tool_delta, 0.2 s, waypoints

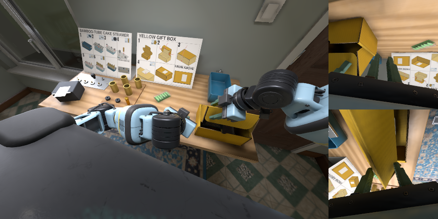R 206 359 278, -27 89 38, -24 32 -92, 49. L 84 377 260, 38 66 65, -80 -11 59, 18. Base. Camera 513, 0 78 62, 100 0 0

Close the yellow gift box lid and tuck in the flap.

R505513511515500494497 L504541493512515515518 B500500500
